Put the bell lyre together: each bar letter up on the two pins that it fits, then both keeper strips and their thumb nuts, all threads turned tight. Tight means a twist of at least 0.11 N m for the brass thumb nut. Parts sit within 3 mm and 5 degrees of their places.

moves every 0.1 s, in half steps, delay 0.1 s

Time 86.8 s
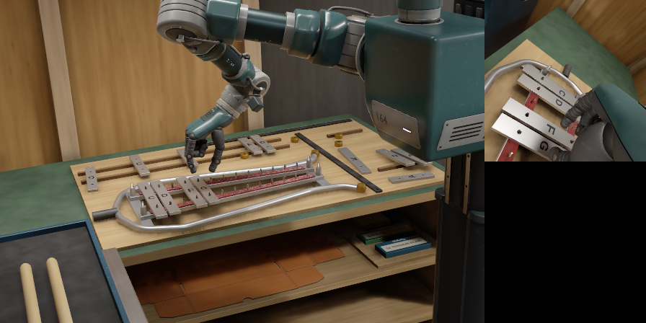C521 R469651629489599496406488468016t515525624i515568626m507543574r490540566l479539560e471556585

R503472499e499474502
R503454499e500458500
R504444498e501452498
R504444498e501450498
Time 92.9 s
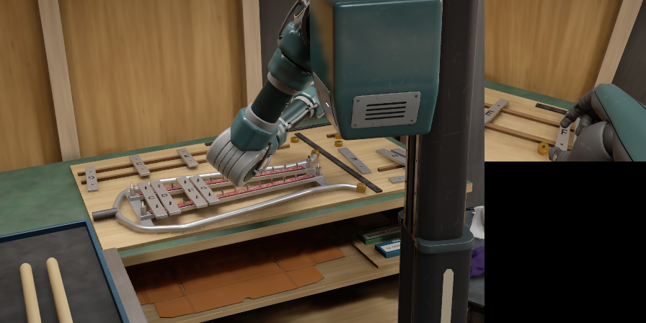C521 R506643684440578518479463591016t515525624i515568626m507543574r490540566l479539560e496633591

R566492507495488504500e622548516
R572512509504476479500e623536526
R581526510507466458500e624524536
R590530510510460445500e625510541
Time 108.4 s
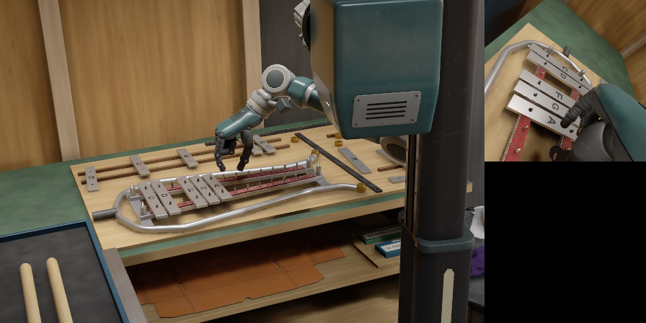C521 R490653637489599499402489485015t515526624i516568625m507544570r490541561l479539556e584625599

R578500529501564498500l500500503
R571502525502566497500m500500502e540482419
R569502526502566497500r500500502l500500502e551464440
R569502526502566497500e553452455
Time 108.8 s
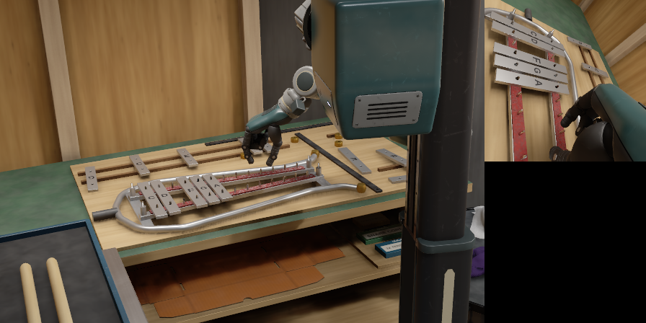C521 R504653642491599504403490524015t515526624i516569625m506543573r490539564l478539559e591623586

R568500527501566498500r500501501e546456460
R567500525501566498500r500501501e533462461
R567500525502566497500e524470468
R566500526500566496500e516480474
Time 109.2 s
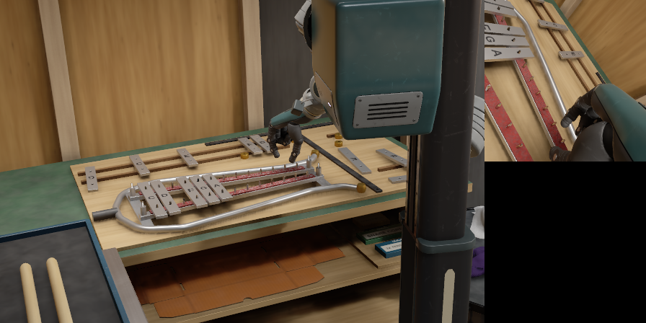C521 R519653648495600508424491565015t515526624i516569625m506543574r490540566l478539560e600614577

R566500526499566497500e512484484
R566500526499566497500e510486495
R568500527499566497500e512484507
R568500527499568497500e512484519
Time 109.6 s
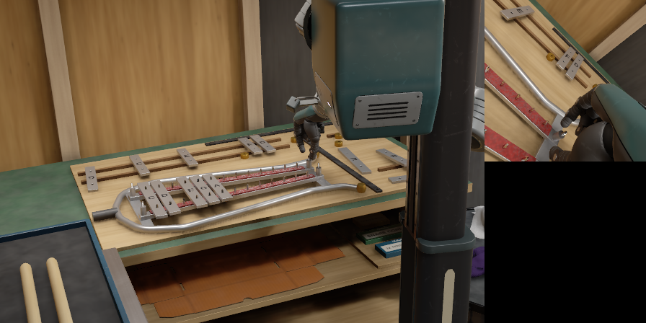C521 R534653655502600508466493594015t515526624i516569625m506543574r490540566l478539560e604609573

R568500527499568497500e514480534
R565500528498566496500e517476548
R567500529497566498500e517472557
R567500529497566498500e515470563
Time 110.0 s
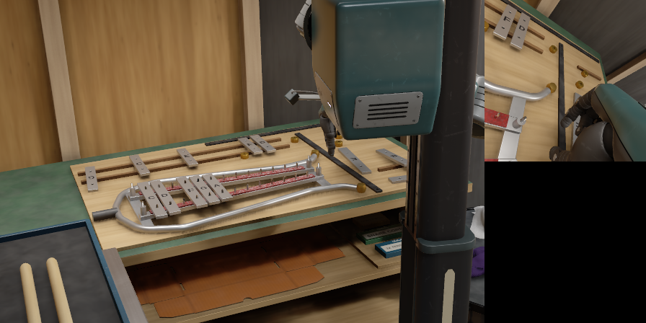C521 R547653660506600506506494600015t515526624i516569625m506543574r490540566l478539560e607606578

R569500528499568497500e502490550
R567498529499566497500e480526530
R565498528497566498500
R566500526496566500500
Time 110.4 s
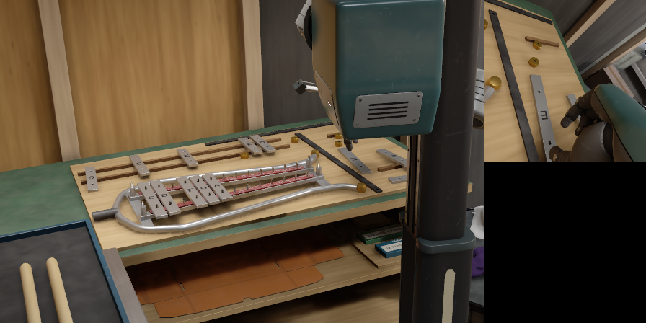C521 R561653666508600501550495587015t515526624i516569625m506543574r490540566l478539560e607604586

R569500528496566500500
R576500530498566499500
R582502534498564499500e478516540
R579516532498552499500
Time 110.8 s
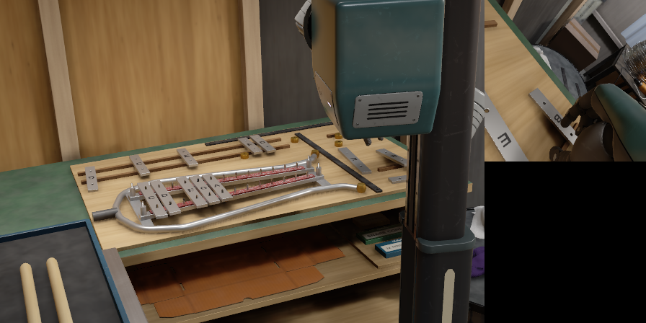C521 R576653672507600495583496555015t515526624i516569625m506543574r490540566l478539560e601612592

R569532528498534499500
R544542515498518499500
R519540507
R503526499
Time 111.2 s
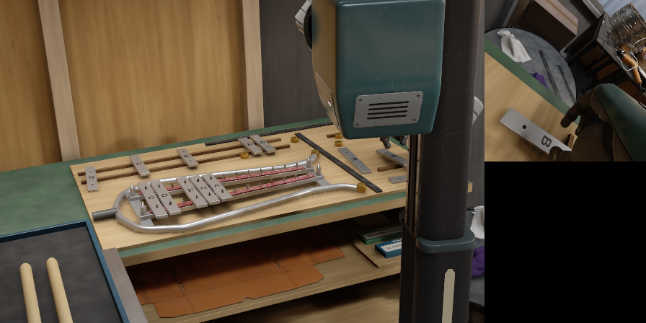C521 R588659677506600492593497535015t515526624i516569625m506543574r490540566l478539560e598614596

hold
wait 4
R497500498
hold
hold
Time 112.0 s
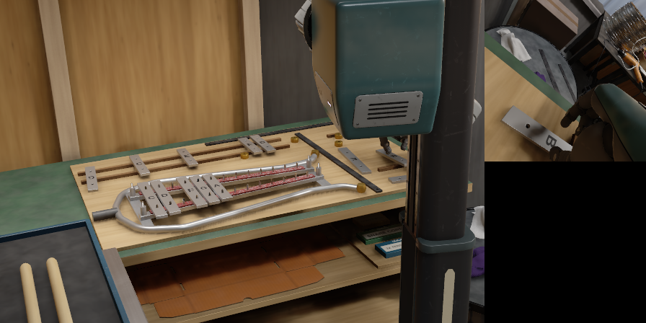C521 R588662677506600493593497536015t515526624i516569625m506543574r490540566l478539560e598615595

R497498498
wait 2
R492502498499504497500
R487506499501508494500
R488512500501508494500
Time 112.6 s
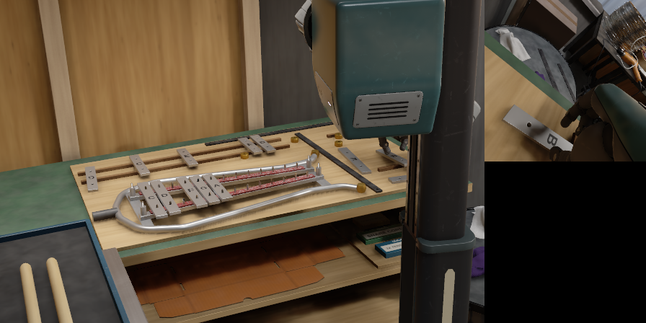C521 R588662677507599492594496534015t515526624i516569625m506543574r490540566l478539560e597615596

R494514499
R499516497
R500516496
R499510497
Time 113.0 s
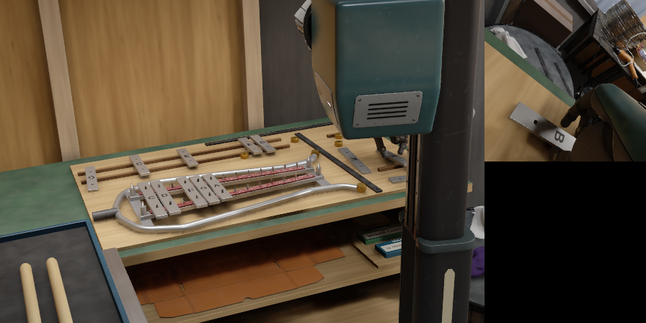C521 R587665677509599493595494532015t515526624i516569625m506543574r490540566l478539560e595617597

hold
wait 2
Rt500502500
Rt500504500i499497500
Rt500504500
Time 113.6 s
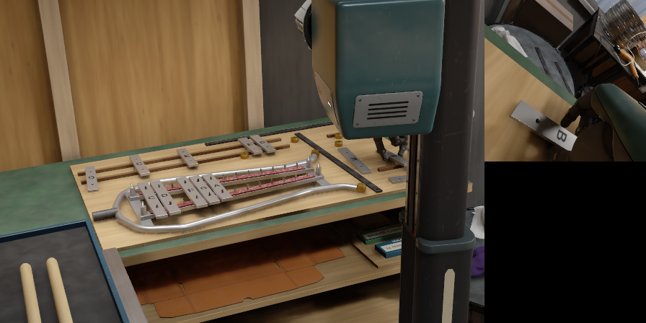C521 R587666677509599493595494532015t515527624i516568625m506543574r490540566l478539560e595617597

Rt500504500i500497500
Rt500504500i500501500
Rt500502499i500497499r500500499
Rt501507498i501491498m500500498r500500497l501500498
Rt501511496i502485496m500500497l501500497
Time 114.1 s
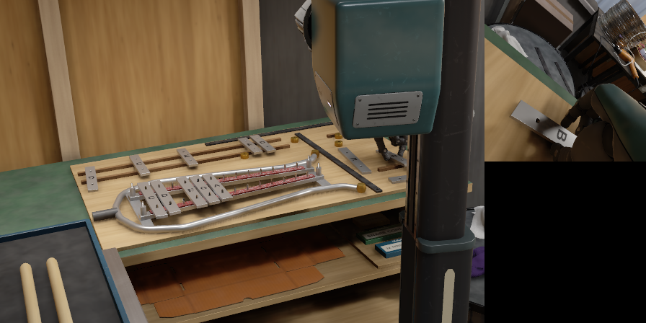C521 R587666677509599493595494532010t515530624i515567625m506543574r490540566l478539560e595617597

Rt501512497m500500497r500500497
Rt501513497m500500497r500500497l501500497
Ri502488497m500500497r500500497
Rm500500497r500500497l500500498
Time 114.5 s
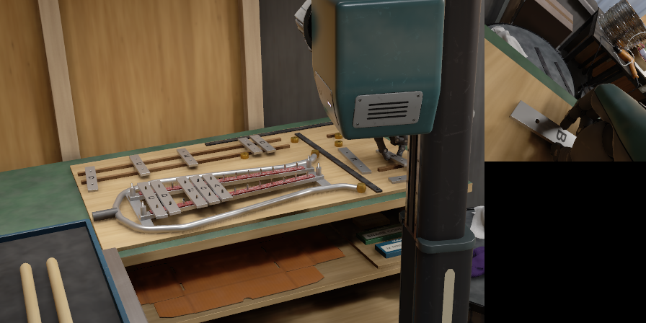C521 R587666677509599493595494532009t515531624i515565625m506543569r490540561l479539556e595617597

Rt501512496m500500497r500500497l500500498
hold
R499492497m500500497r500501498l500501498
R499476497
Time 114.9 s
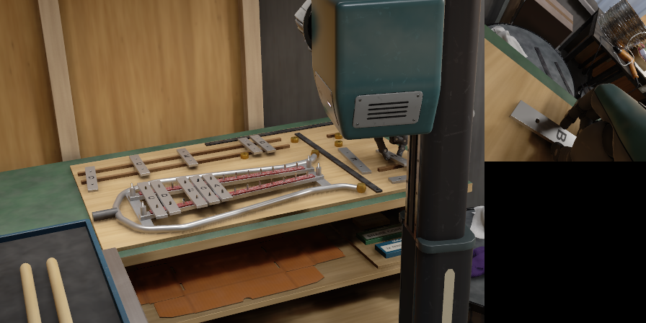C521 R587666677509599493595494532009t515531624i516565625m506544566r490540559l479539554e595617597

R491454495500496500500e515482507
R482434491500490500500t500510497i501489496m500501498r499501499l500501498
R462430482500476500500
R436450470502456501500
